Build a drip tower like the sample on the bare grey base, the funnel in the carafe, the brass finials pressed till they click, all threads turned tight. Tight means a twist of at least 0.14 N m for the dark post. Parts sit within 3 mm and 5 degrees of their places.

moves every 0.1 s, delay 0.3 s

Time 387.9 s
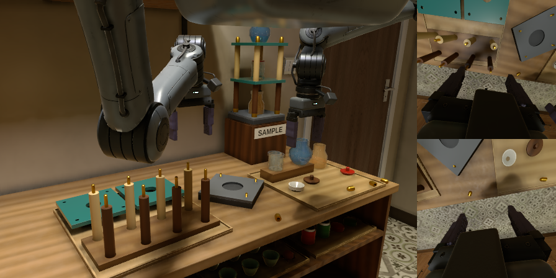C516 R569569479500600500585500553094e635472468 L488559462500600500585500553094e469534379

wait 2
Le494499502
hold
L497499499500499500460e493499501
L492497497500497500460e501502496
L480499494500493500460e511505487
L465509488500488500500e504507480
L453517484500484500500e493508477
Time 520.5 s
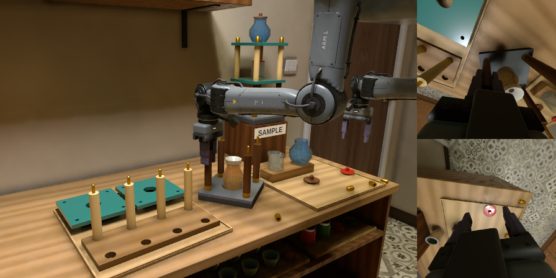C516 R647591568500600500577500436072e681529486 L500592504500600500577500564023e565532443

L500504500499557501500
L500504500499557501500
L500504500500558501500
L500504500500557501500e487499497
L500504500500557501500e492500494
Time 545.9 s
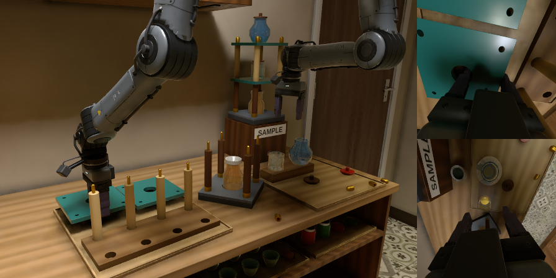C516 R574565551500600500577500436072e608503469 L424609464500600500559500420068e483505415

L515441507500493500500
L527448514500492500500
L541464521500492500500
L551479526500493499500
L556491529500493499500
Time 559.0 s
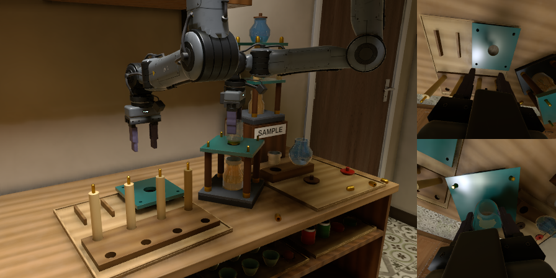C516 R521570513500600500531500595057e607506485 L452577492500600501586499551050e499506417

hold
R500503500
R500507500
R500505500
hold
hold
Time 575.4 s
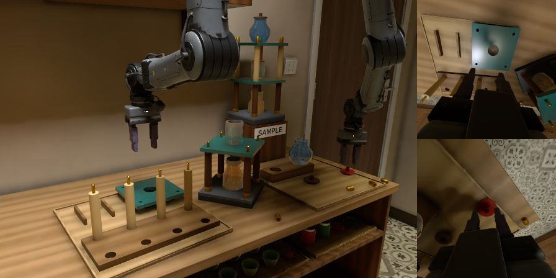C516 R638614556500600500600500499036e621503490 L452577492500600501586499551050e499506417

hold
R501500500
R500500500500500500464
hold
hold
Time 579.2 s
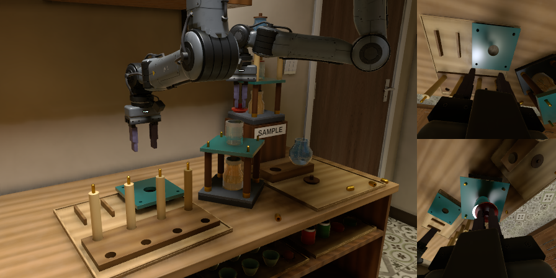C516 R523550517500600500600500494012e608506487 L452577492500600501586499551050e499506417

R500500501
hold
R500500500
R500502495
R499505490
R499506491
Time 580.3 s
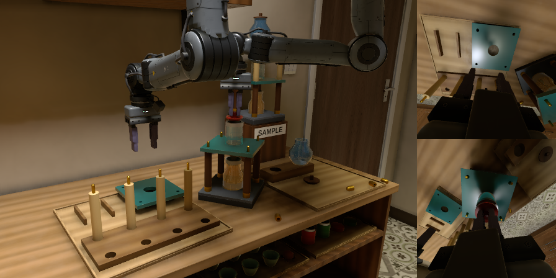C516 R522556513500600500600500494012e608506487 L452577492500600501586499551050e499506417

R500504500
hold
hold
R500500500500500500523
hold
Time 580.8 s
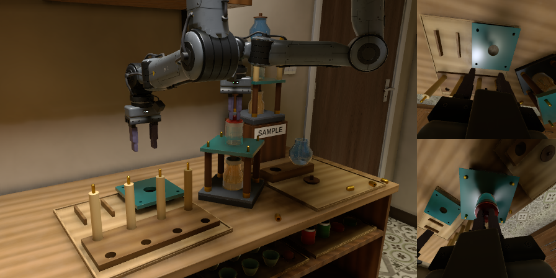C516 R521558513500600500600500494012e608506486 L452577492500600501586499551050e499506417

hold
hold
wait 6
R501492500
R503484501500498500500
R517485506500491500500
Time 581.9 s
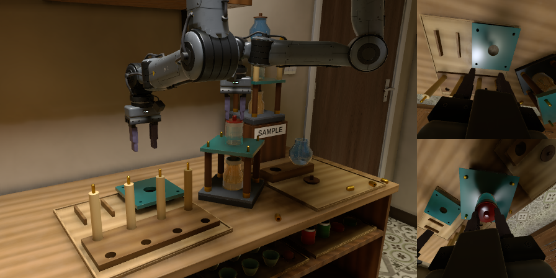C516 R521558513500600500600500494035e608506486 L452577492500600501586499551050e499506417

R534492511500484500500
R547505514500478499500
R553516516500474499500
R555521517500473500500
R553524517500473500500
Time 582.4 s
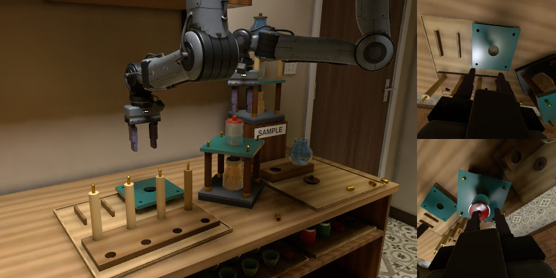C516 R532553517499600500599501512035e617504480 L452577492501600501586499551050e499506417

R545531515500474500500
R534538511501477500500
R520535507501485500500
R509526504500492499500
R501513501
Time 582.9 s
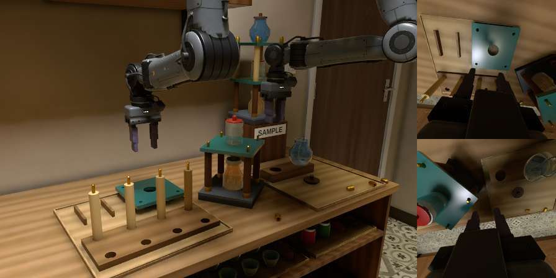C516 R560567525500600499582501558035e623498461 L452577492500600501586499551050e499506417

R500504500501499500500
hold
hold
hold
hold
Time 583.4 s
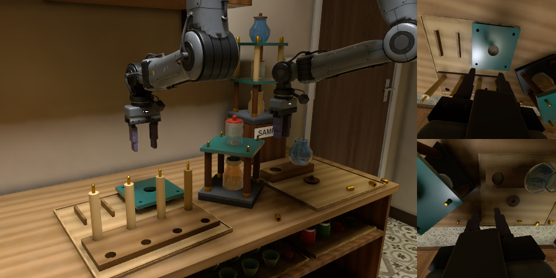C516 R564577526500600500574500567035e624498464 L452577492500600501586499551050e499506417

R499500500
hold
R499499500
hold
hold
hold
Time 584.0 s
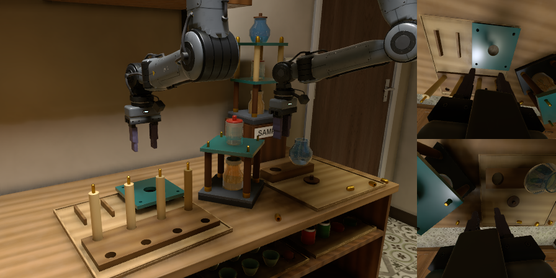C516 R563577526500600500574500567035e624498464 L452577492500600501586499551050e499506417

B497497500
B490491500
B481482500
B471473500
B463466499
B458461499
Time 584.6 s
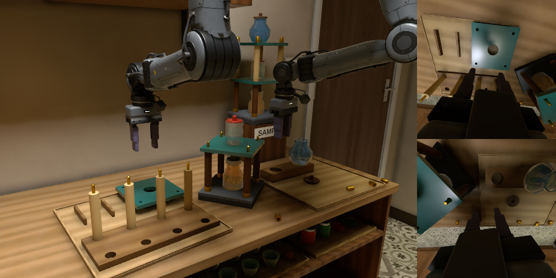C516 R566577525500600500574500567035e630498463 L455577491500600501586499551050e505506415

B457460499
B458461500
B461464500
B467469499
R499500500 B475477499
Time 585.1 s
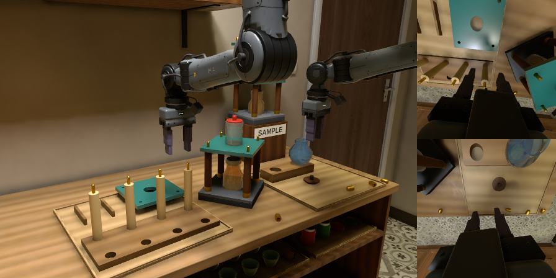C516 R596577518500600500574500567035e659498454 L484577484501600501586499551050e534506407

B485486500
hold
hold
hold
hold
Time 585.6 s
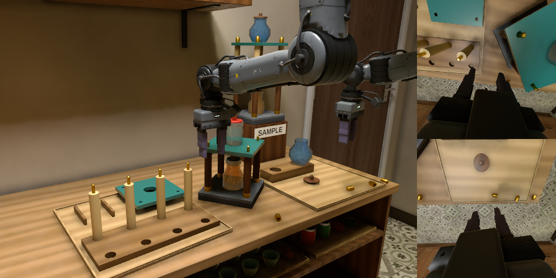C516 R615577512500600500574500567035e675498450 L504577479500600501586499551050e550506403

hold
hold
L499499500500499500500
L493496499503494502500
L484493497506487505500
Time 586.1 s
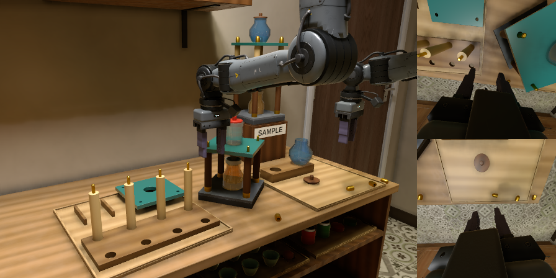C516 R614577513500600500574500567035e675498450 L502577479500600501586499551050e549506403

L472496494510477509500
L463500492512471512500
L468505492509477510500
L478508495505486506500
L489506498502493503500
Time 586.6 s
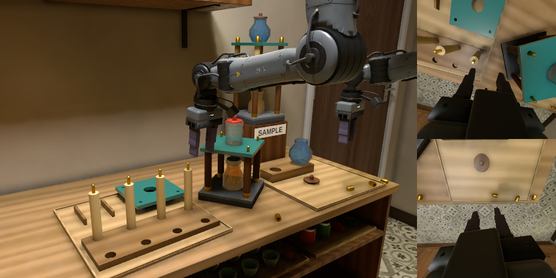C516 R614577512500600500574500567035e675498450 L491575477486598512566500576050e554505401

hold
L500500499
hold
hold
hold
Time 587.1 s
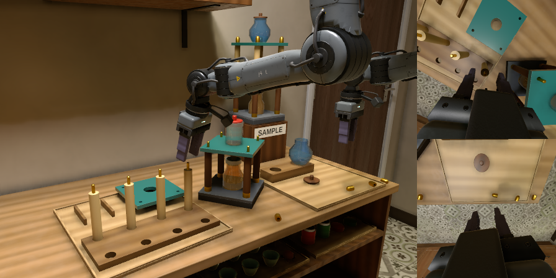C516 R614577513500600500574500567035e675498450 L485578475479597515555499584050e555505402

L499500500
hold
L499500500
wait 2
L500509500
L500519500
L501527500
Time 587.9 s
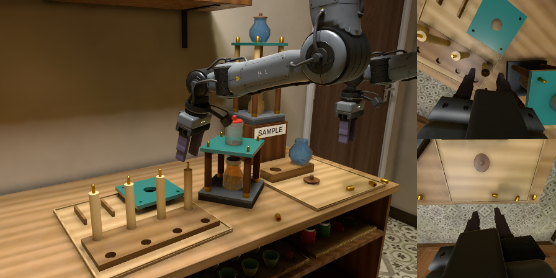C516 R614577513500600500574500567035e675498450 L485578475479597515555500584050e555505402

L501529501
L500524500
L500515500
L500507500
hold
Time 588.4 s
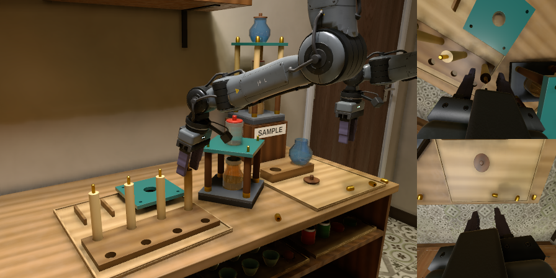C516 R614577513500600500574500567035e675498450 L485592475479597514555500584050e555506407

hold
L500500500500500500460
L500500500500500500460
L500500500500500500460
hold
L500500500500500500460
L500500500500500500470
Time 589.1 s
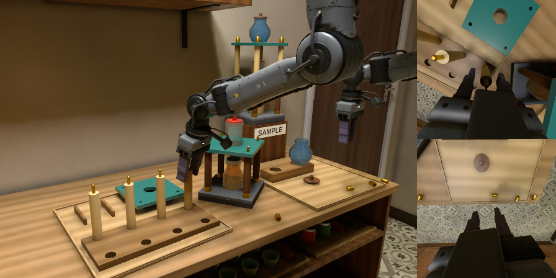C516 R614577513500600500574500567035e675498450 L485593476479597515555500584050e555506408

hold
hold
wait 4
L500494500
L500488500
L499480500
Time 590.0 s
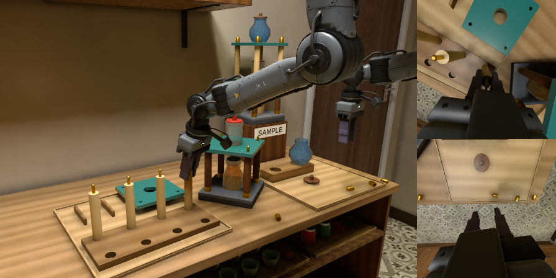C516 R614577513500600500574500567035e675498450 L485593476479597515555500584022e555506408

L500471500500502500500
L500458500500507500500
L500447500500511500500
L501442501500514500500
L503442503500516500500
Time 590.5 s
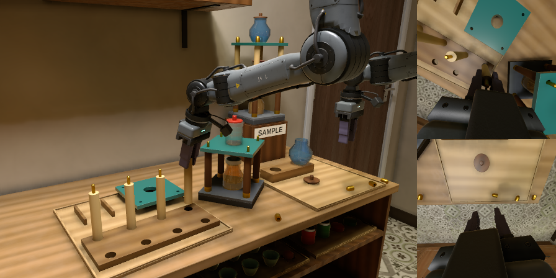C516 R614577513500600500574500567035e675498450 L485578475479597516559500581022e556505402

L511444505500517500500
L521448509500518500500
L534460515500520500500
L546473520499520500500
L553486522500520499500
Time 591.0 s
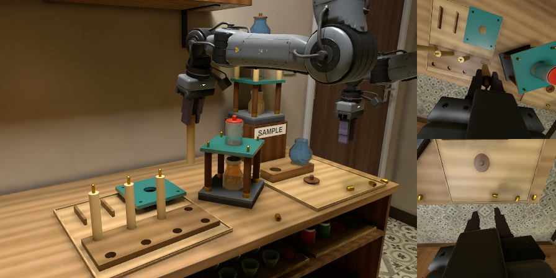C516 R614577513500600500574500567035e675498450 L490547478484596521580500560022e555504396

L554495523500521499500
L557499525500520499500
L555500524500520500500
L553500528501520500500
L550500534501519499500
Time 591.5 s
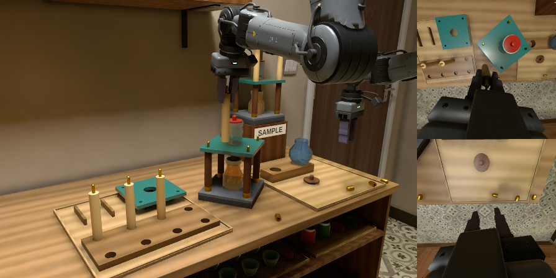C516 R614577513500600500574500567035e675498450 L521539490494597525598500521022e550504391

L540500543500518499500
L530500550500517499500
L517500553500515499500
L506500551500513500500
L499503538501509500500
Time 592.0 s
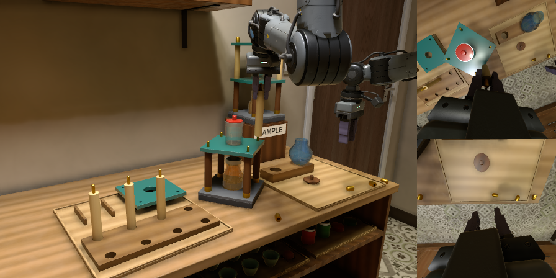C516 R614577513500600500574500567035e675498450 L542540509503597525599500489022e548506407

L497506522501505500500
L498505508
hold
L499500500
hold
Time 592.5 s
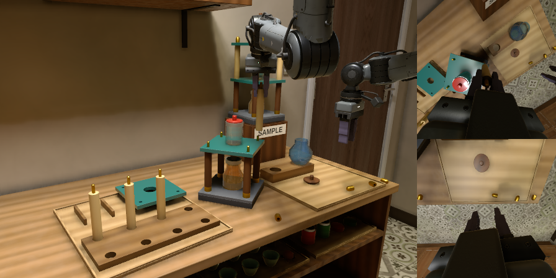C516 R614577513500600500574500567035e675498450 L544541527507597525597499474022e551505425

L500501499
L498503495
L497505490
L498506491499500500500
L499506496
L500505500
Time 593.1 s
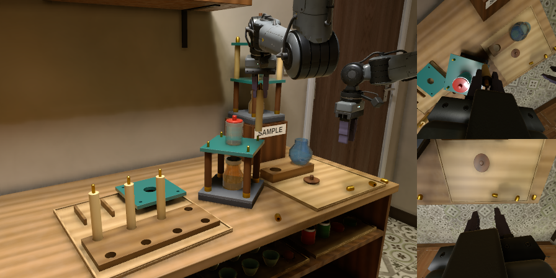C516 R614577513500600500574500567035e675498450 L543542525507597525597500475022e551505422

L500506500
L500508500
L500509500
L500510499
L500509499
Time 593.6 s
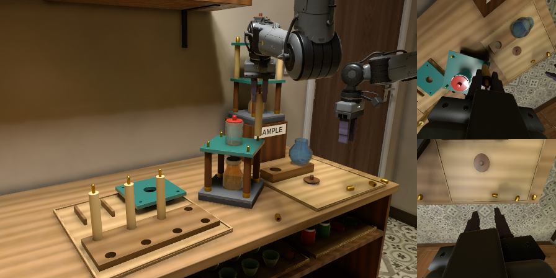C516 R614577513500600500574500567035e675498450 L543546524507597524597499475022e551505421

L500505500
hold
hold
L500501499500500500528
hold
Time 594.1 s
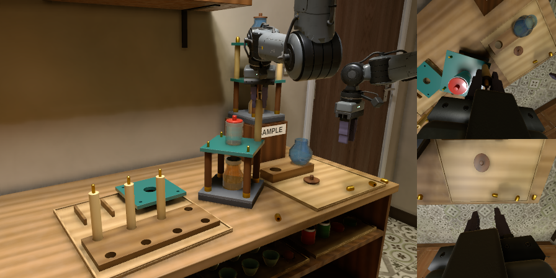C516 R614577513500600500574500567035e675498450 L543550524507597524597499475022e550505421

hold
hold
hold
hold
hold
hold
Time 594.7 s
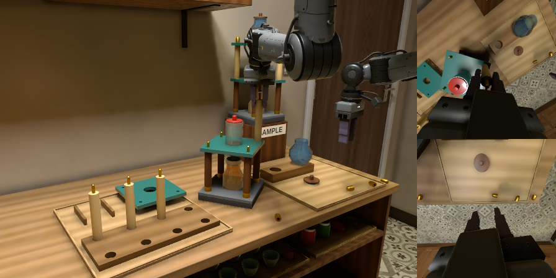C516 R614577513500600500574500567035e675498450 L543550523507597524597499475041e550505421

hold
hold
hold
hold
hold
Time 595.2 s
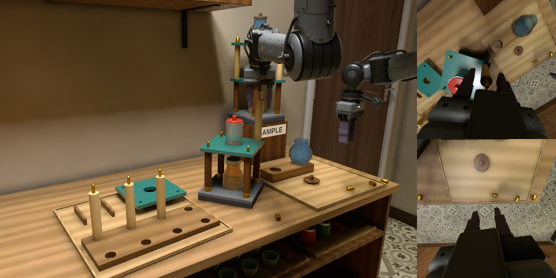C516 R614577513500600500574500567035e675498450 L543550523507597524597499475050e550505421

L500493500
L500483500
L500471501
L497464499500499500500
L485475488501492500500
L471493477502484500500
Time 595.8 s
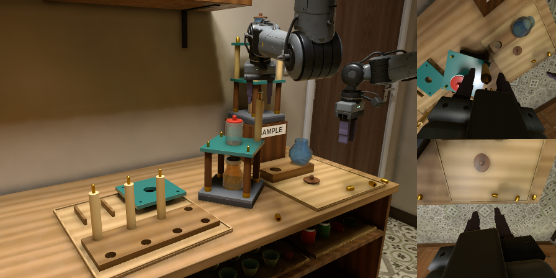C516 R614577512500600500574500567035e675498450 L543543523507597524597499475050e551505422

L462510468502480500500
L458520467503478500500
L457524467503476500500
L457525466503475500500
L457524466503474501500
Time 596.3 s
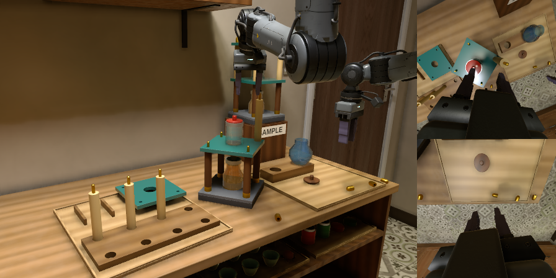C516 R614577513500600500574500567035e675498450 L527540511499596529600499504050e549506409

L457524466503473502500
L456525466503473502500
L457525465502474502500
L458524465502474503500e503497489
L457524465502474503500e505498495
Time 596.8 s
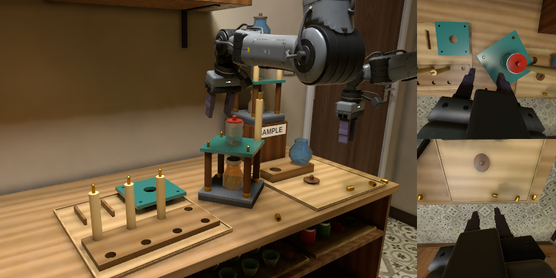C516 R614577512500600500574500567035e675498450 L502554492483594530586499552050e550505394

L458524465502475502500
L458524464501477503500
L459523465501479503500
L463521469501482502500
L475519479500488501500
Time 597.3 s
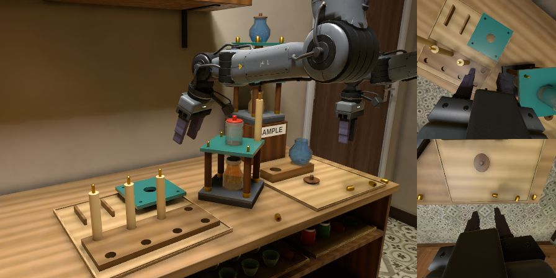C516 R614577513500600500574500567035e675498450 L476569471465591520548500588050e553504392

L485515488500494501500
L494508494500497501500
L499502499
hold
L500500500
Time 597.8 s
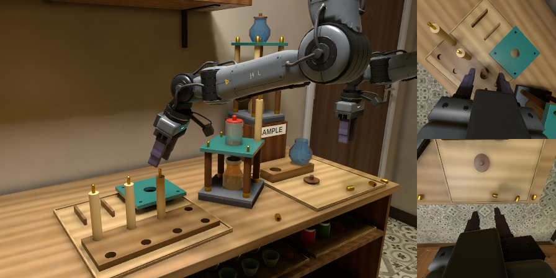C516 R614577513500600500574500567035e675498450 L466577462460591514533500594050e552505396

L500502500
L500509500
L500518500
L500526500
L500530500500501500500
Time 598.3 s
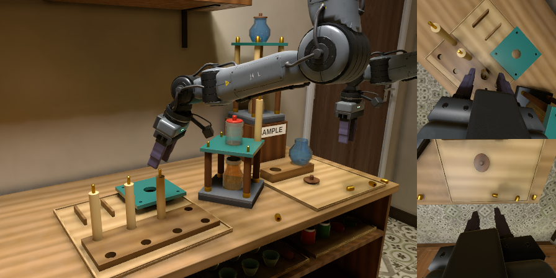C516 R614577513500600500574500567035e675498450 L466579462460591514533500594050e552505396

L500524500
L500515500
L501508500
hold
hold
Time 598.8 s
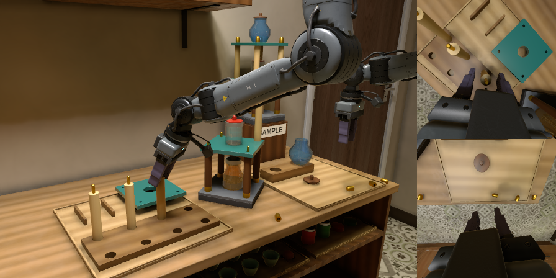C516 R614577513500600500574500567035e675498450 L466592462460591514534500594050e550505400

L500499500500500500460
L500500500500500500460
L500500500500500500460
hold
L500500500500500500462
hold
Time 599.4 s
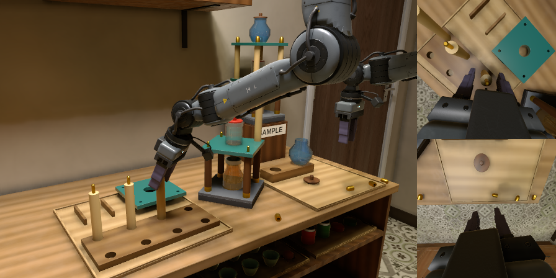C516 R614577513500600500574500567035e675498450 L466592462460591514534500594038e550505400

hold
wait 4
L500495500
L500488500
L499479500
L500471501500501500500
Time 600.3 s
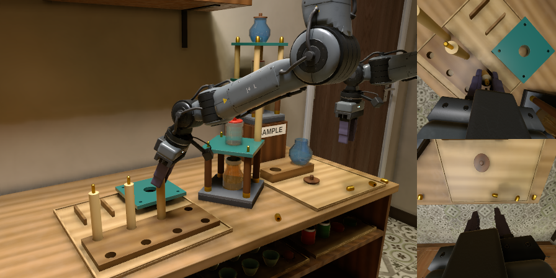C516 R614577513500600500574500567035e675498450 L466591462460591514534500594022e550505400

L502458504500505500500
L505447510500510500500
L511446520500513500500
L517451530500515500500
L523460539500516500500
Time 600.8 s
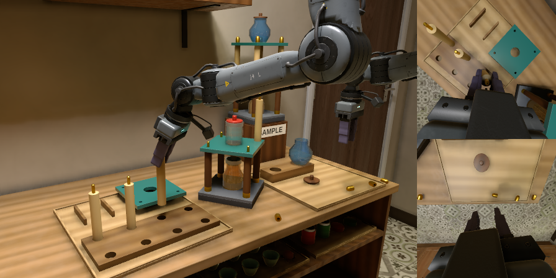C516 R614577512500600500574500567035e675498450 L467571464461591518541500591022e553504394

L526469545500517500500
L529475549500517500500
L530477551500518500500
L530478551500518500500
L531479550500518499500
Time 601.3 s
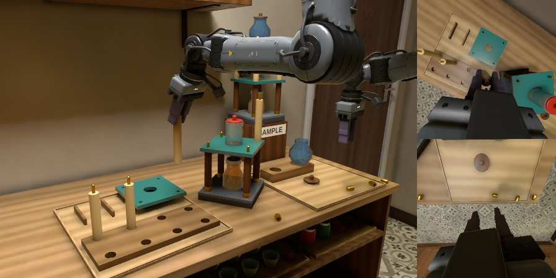C516 R614577512500600500574500567035e675498450 L480551486468591528567500575022e545505394

L531479550500517499500
L531478551501517500500
L530478550501517500500
L530481549500515499500
L529493546500514499500
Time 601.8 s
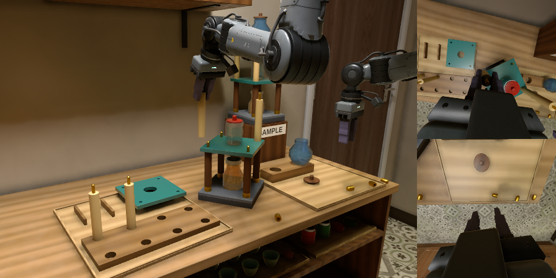C516 R614577513500600500574500567035e675498450 L498538514479591537588500548022e537506409

L525506540501512500500
L516516524501508500500
L506519509500505500500
L501513501
hold
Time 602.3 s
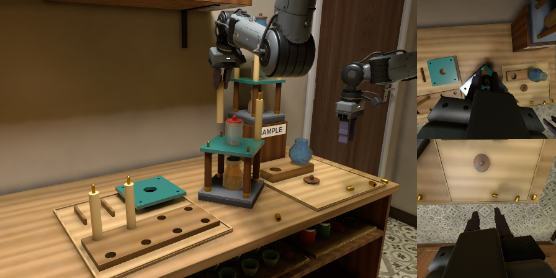C516 R614577513500600500574500567035e675498450 L512537536489591541597500526022e539504427

L500501499
hold
hold
hold
L499502500
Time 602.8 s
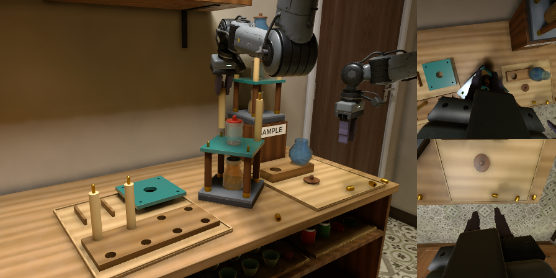C516 R614577513500600500574500567035e675498450 L512541536490591541597500524022e540505427

L499505500
L499506500
L500506500
L500506500
L500507500
L500508500
